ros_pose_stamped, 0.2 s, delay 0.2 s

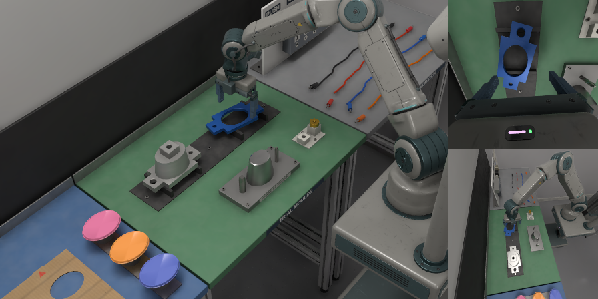R 621 67 109, 5 -1 -100, -100 -7 -5, 110. Base. Camera -370 1121 1307, 51 -51 -69, -74 -67 -6
pose: {position: {x: 0.6209, y: 0.0675, z: 0.1093}, orientation: {x: -0.732, y: 0.681, z: -0.021, w: 0.013}}
gripper: {position: 0.1096}
base: {forward: 0.0000, left: 0.0000, turn_left: 0.000}

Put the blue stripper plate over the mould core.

pose: {position: {x: 0.6476, y: 0.0500, z: 0.0672}, orientation: {x: -0.612, y: 0.791, z: -0.005, w: -0.004}}
